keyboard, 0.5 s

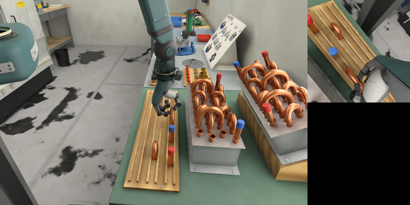R 70 422 602, 60 80 3, -80 60 -4, 2, tips 18 34 106, 19 58 107, 7 43 70. Base. Camera 468, 0 53 85, 100 1 0

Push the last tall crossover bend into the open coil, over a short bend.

> d2 r24 e1 x2 middle 0 0 -4
